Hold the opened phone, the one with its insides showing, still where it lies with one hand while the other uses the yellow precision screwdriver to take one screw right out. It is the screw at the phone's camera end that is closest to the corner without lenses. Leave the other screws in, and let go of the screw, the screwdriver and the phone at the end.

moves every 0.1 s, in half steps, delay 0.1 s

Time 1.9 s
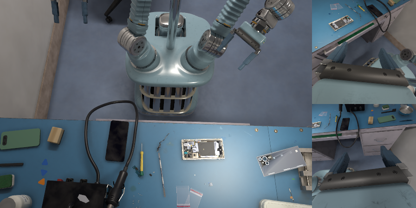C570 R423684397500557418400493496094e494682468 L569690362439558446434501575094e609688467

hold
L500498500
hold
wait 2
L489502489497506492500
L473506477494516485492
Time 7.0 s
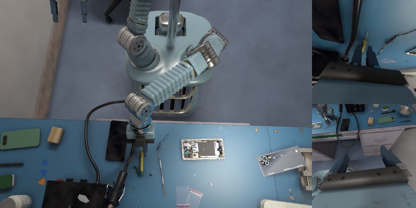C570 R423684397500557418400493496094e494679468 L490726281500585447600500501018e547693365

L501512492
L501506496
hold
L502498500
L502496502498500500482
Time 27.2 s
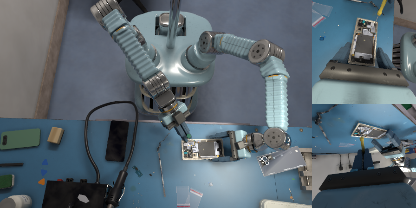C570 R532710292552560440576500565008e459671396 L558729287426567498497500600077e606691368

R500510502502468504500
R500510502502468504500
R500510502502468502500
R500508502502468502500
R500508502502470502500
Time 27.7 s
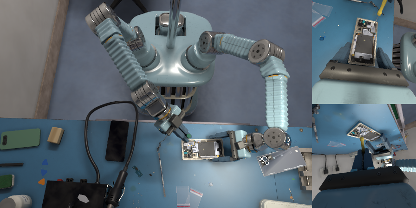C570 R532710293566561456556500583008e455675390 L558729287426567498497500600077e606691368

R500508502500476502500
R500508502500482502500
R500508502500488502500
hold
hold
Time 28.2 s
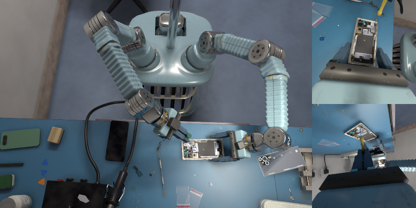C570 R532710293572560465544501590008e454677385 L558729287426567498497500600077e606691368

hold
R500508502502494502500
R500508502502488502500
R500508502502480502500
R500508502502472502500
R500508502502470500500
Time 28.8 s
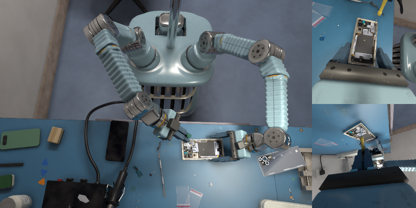C570 R532710293574561472535500594008e454680381 L558729287426567498497500600077e606691368

R500508502500470500500
R500508502500468502500
R502508502500468502500
R502508502500468502500
R502508504500470500500
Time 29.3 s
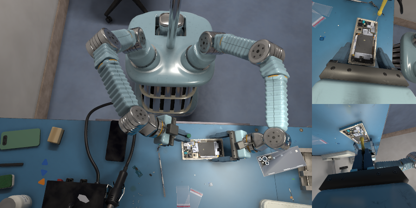C570 R532710293579561491511500599008e456686372 L558729287426567498497500600077e606691368

R502508502500474500500
R502508502500482500500
R502508502500490502500
hold
hold
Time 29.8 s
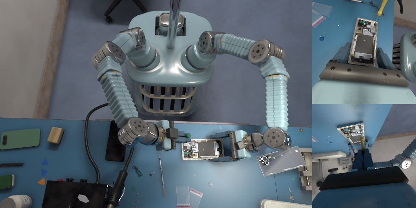C570 R532710293579561506493500600008e460692364 L558729287426567498497500600077e606691368

hold
R500500502
R500492502502502500500
R500490502502516500500
R500488502500532500500
R498492500498554500500
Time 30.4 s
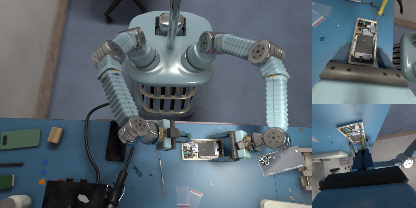C570 R532710293579561501499499600008e459691365 L558729287425567498497500600077e606691368

R498494498498572500500
R496498501498584500500
R496498501500588502500
R496498501500588502500
R496494501498582500500
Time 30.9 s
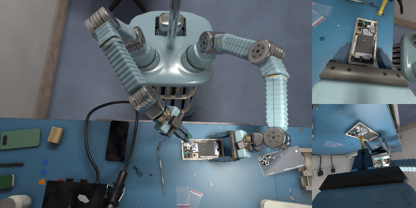C570 R532710293559562448566499575008e458673393 L558729287426567498497500600077e606691368

R496494501498574500500
R498496500498572500500
R498496500498578502500
R496494501498586502500
R496490499498590502500
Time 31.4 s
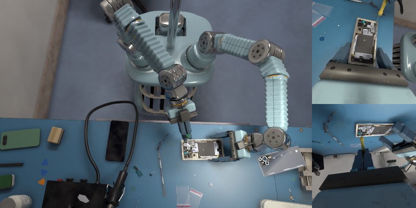C570 R531710292514562423598500518008e474668402 L558729287426567498497500600077e606691368

R496490501496588502500
R496492502496582502500
R497494504496566502500
R499496504498548500500
R498500502498526500500
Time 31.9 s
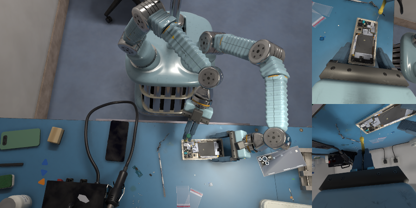C570 R531709292468561427592500460008e496673398 L558729287426567498497500600077e606691368

hold
R498500502
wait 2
R498498502
hold
R498500500
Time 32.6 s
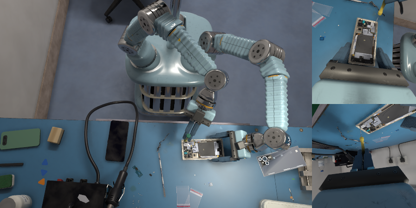C570 R531710293463560429589500454008e502675396 L558729287426567498497500600077e606691368

R498500500
R498502502
R498504502
R498508500
R498508500502494500500
R496508501502486500500
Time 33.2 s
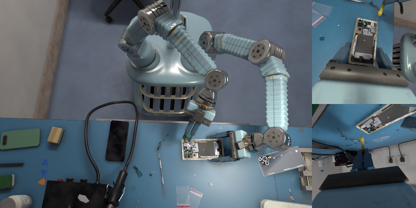C570 R531710293463560429589500454008e502675396 L558729287426567498497500600077e606691368

R496508501502476500500
R498508500502470500500
R498508500504468499500
R498508500504466499500
R498508500504466499500
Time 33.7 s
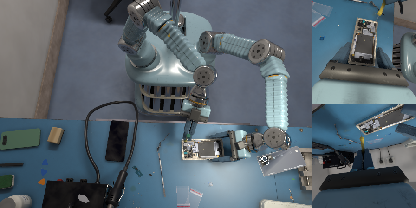C570 R531710292480560422597500475008e493671400 L558729287426567498497500600077e606691368

R498508500502466502500
R498508500502466502500
R498508500502466502500
R498508500504466499500
R500510500504466501500
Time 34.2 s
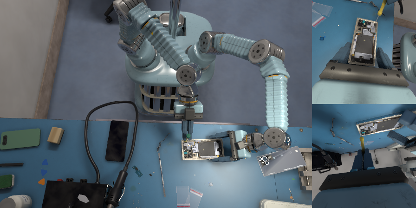C570 R531710292506560420600500508008e478668402 L558729287425567498497500600077e606691368

R500510500502466502500
R500510502502466502500
R500510500502466500500
R500510500502466500500
R500510502502466502500
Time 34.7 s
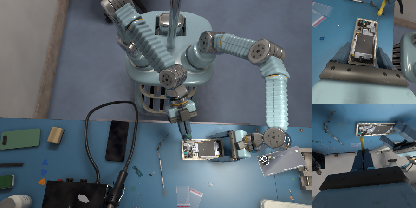C570 R531710292527560425594500534008e470668402 L558729287426567498497500600077e606691368

R500508502502468502500
R500508502502472502500 L498496502
R500508500502480502500
R500508502502488502500
hold
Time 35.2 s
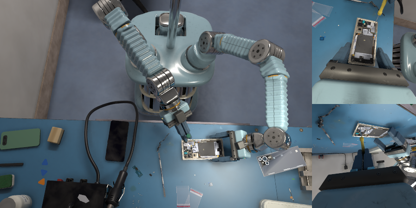C570 R531710292544560433584500555008e462670399 L558729287426567498497500600077e606691368

hold
hold
R502510502502494502500
R502510502502486502500
R502510502504476501500
R500510500504470501500
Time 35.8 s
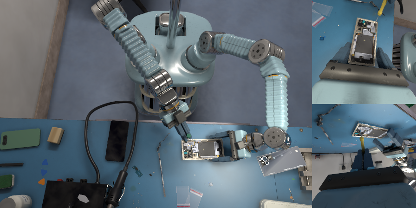C570 R532710293546560435581501558008e461670398 L558729287426567498497500600077e606691368

R500510502502466502500
R502510502502466500500
R502510502502466502500
R502510502502464502500
R502510502502464500500
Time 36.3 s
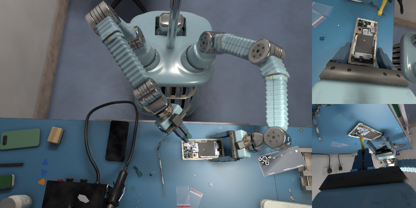C570 R532710293563561452560500580008e455675390 L558729287426567498497500600077e606691368

R502508502502464500500
R502508502500466500500
R502508502500466500500
R502508502500464500500
R502508502502464502500
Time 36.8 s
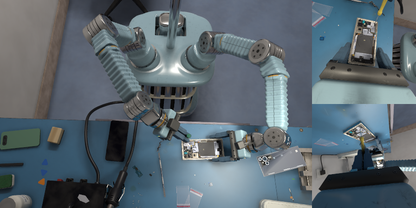C570 R532710293574561471537500593008e453679382 L558729287426567498497500600077e606691368

R504508503500466502500
R504508503500466500500
R502508504500466500500
R502508504502466500500
R504508503500472500500
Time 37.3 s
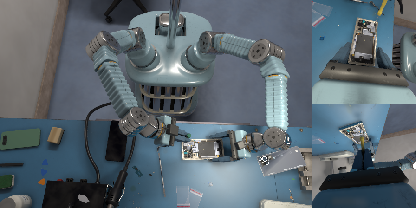C570 R532710293579561494508500600008e455687370 L558729287426567498497500600077e606691368

R502508504500478500500
hold
hold
hold
R502500502502498500500
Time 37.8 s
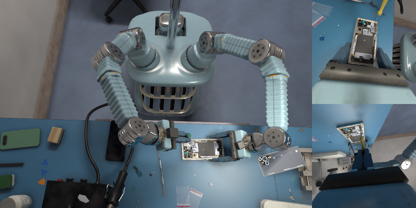C570 R532710293579561505493501600008e459692364 L558729287426567498497500600077e606691368

R502492502502502500500
R502490502502516498500
R500488502500532498500
R498492500498554500500
R498496500498572500500
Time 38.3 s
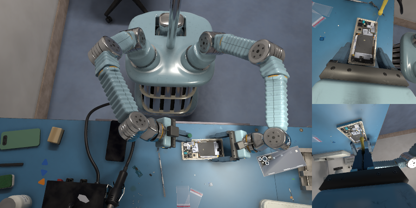C570 R533709293579561490513499599008e455686372 L558729287426567498497500600077e606691369

R496498501500582502500
R494498499500588502500
R496496499498588502500
R496494501498580500500
R498494502498574500500
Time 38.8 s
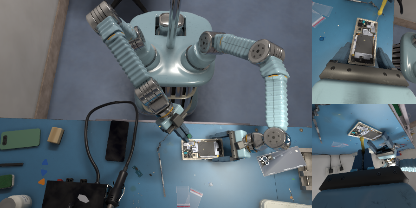C570 R532710292552561440576500565008e459672396 L558729287426567498497500600077e606691368

R498496502498572500500
R498496500498576502500
R496494499498582502500
R496492499498586502500
R496490501496588501500e626514490
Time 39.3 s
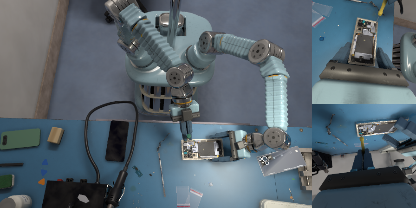C570 R531710292504562421600500505008e479669401 L558729287426567498497500600077e606691368

R496492502496584502500
R497494504496568502500
R497496504498550502500
R498498502500528500500
R500500502500512500500
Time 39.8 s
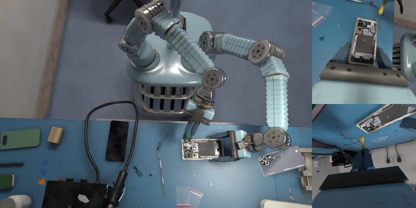C570 R531709292465560429590501456008e499674397 L558729287425567498497500600077e606691368

R498502502
hold
hold
hold
R498494500498500500500
R498492500
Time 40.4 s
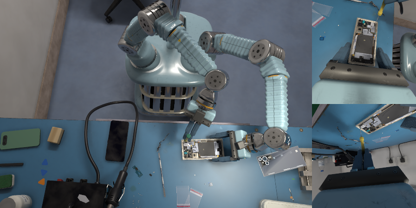C570 R531710292463560430589501454008e502675396 L558729287426567498497500600077e606691368

R498494500498500500500
hold
R498498502
R498498502
R498498502
hold
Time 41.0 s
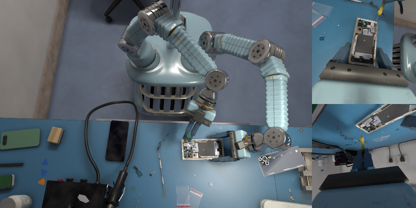C570 R531710292463559429589500454008e502675396 L558729287426567498497500600077e606691368

hold
R498498502
R498500502498500500500
R498502502
hold
R498502502
R496502501500498500500
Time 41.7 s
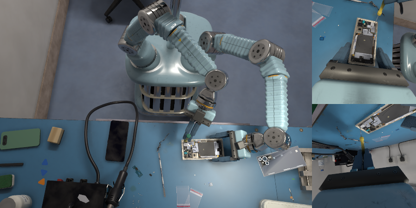C570 R531710292462559428589500454008e502675397 L558729287426567498497500600077e606691368

R496502501502494500500
R496502501502486500500
R496502501502478500500
R496504502500470500500
R498504502502468500500
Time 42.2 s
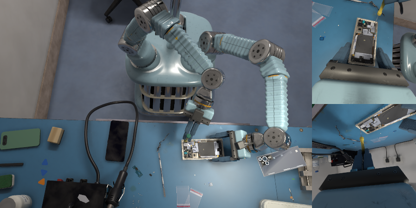C570 R531710292469559425592500462008e498673398 L558729287426567498497500600077e606691368

R498502500502466502500
R498502500502466502500
R498502500502466500500
R498502500502466500500
R498504500502466502500
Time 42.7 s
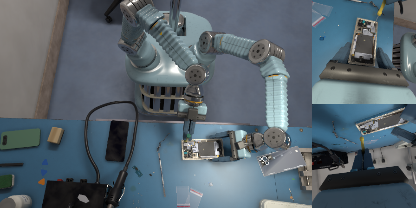C570 R531710292492558419599500490008e485669402 L558729287425567498497500600077e606691368

R498504500500466502500
R498504500502466500500
R498504500502466500500
R498504502502466502500
R498504502500466502500
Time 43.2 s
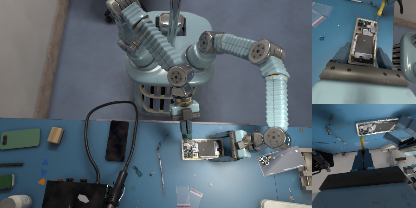C570 R531710292518559421597500523008e471668402 L558729287425567498497500600077e606691368

R498504502500466502500
R498504500502466502500
R500504500502468502500
R500504500500474500500
R500504502500480500500
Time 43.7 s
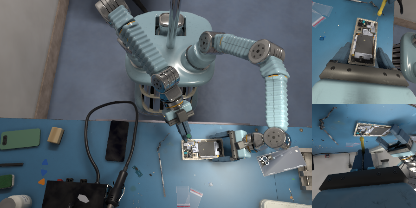C570 R532710292538559429588500547008e464669400 L558729287426567498497500600077e606691368

R500504502500488500500
hold
R500504500
hold
hold
R498504500502494502500
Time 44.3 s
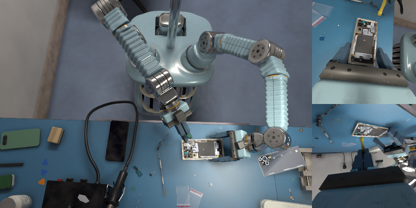C570 R532710293545559432583500555008e461670399 L558729287426567498497500600077e606691368

R498504500502486502500
R498506500502476502500
R498506500502470502500
R500504500502468500500
R500504502500466500500
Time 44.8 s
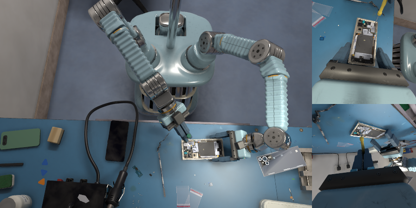C570 R532710292554559440575500567008e458672396 L558729287426567498497500600077e606691368

R500504502500466502500
R500504502500466502500
R500504500500466500500
R500504502500466500500
R500504502500466500500
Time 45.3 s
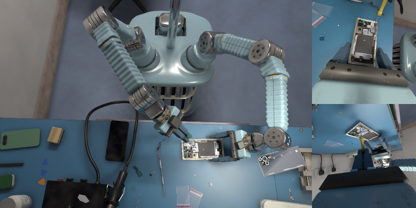C570 R532710293570560460550500587008e453677386 L558729287426567498497500600077e606691368

R500504502500466500500
R500504502500464500500
R500504502500466500500
R502504502500466500500
R502504500500466500500
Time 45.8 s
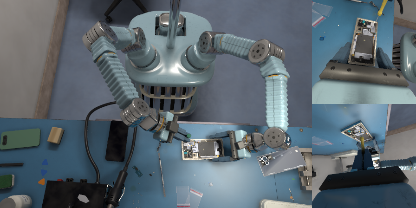C570 R532710293578560482522499597008e453684375 L558729287426567498497500600077e606691368

R502504502500464500500
R502504502498466500500
R502504502498474498500
R500504502500480498500
hold
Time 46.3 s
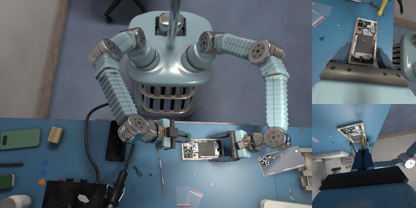C570 R532710293580560504496499600008e458693364 L558729287426567498497500600077e606691368

hold
hold
R502498502500498500500
R502492502500502498500
R502490500500516498500
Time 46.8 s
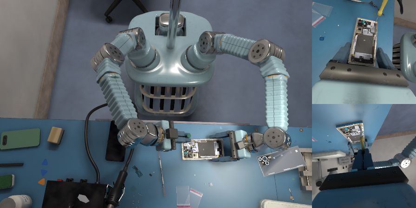C570 R532710293580559507492499600008e458693363 L558729287426567498497500600077e606691368

R498488500500532498500
R498492500498554500500
R498496500498572502500
R496498501498584502500
R494498499500588502500
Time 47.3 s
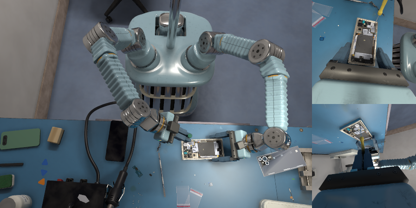C570 R533709293574559467541500591008e453679383 L558729287426567498497500600077e606691369

R494496499500588502500
R496494501498580500500
R496494502498572500500
R496494501498570500500
R496494501498574500500
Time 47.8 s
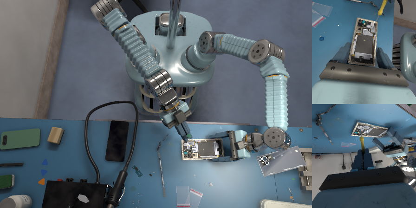C570 R532710292542560431586500552008e461670398 L558729287426567498497500600077e606691368

R498494498498580502500
R496492499498586502500
R496492501496586502500
R494492503496584501500
R496494502496572502500
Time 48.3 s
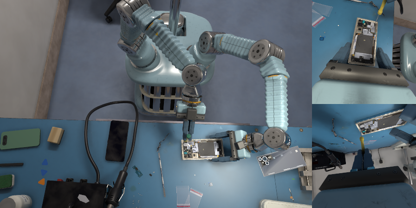C570 R531709292488560421599500485008e483669401 L558729287426567498497500600077e606691368

R498494502498554502500
R499498504498532502500
R496500502
R498502502
R498500502
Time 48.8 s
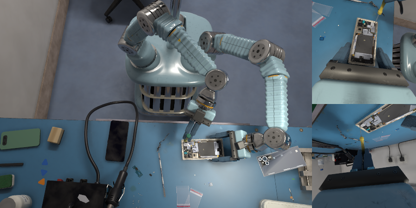C570 R531710292462558428589501454008e501675396 L558729287426567498497500600077e606691368

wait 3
R498498502
R498500502500502498500
R498500502
R498502502
R498502500500498500500
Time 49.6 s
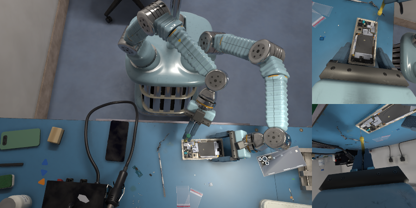C570 R531710292462558428588500453008e501675396 L558729287426567498497500600077e606691368

R498502500500492500500
R498502500500486500500
R498502500500478500500
R498502500502470500500
R498502500502466500500
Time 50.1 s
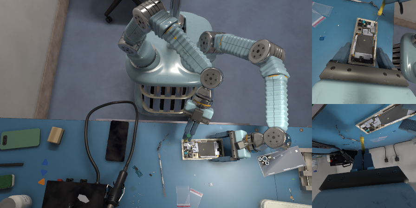C570 R531710292470558424593500464008e497673398 L558729287426567498497500600077e606691368

R498502502502466500500
R500502502502466500500
R500502502502466500500
R500502502502466500500
R500502502502466500500
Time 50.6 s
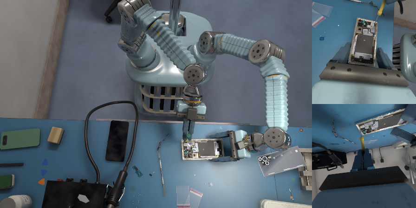C570 R531710292494558419600500493008e484669401 L558729287425567498497500600077e606691368

R500504500502466502500
R500504502502466502500
R500504502502466500500
R500504502502466500500
R500504502502466500500
